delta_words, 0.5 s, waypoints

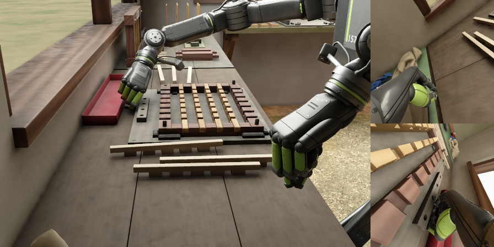R -170 387 1128, -45 89 -1, 2 0 -100, 0, tips 18 34 106, 19 55 108, 6 44 64, -10 43 57, -22 41 52. L 158 294 522, 1 100 1, 98 -1 21, 0, tips 14 -38 123, 19 -49 125, 6 -44 68, -10 -41 60, -21 -40 55. Base. Camera 378, 0 36 93, 100 1 0

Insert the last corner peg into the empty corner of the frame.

R up 23 close 1t500502499i500498499m500500503r500499503l501499502 L right 0t501497499i500498500m500500500r500500500l500500500 B500500500
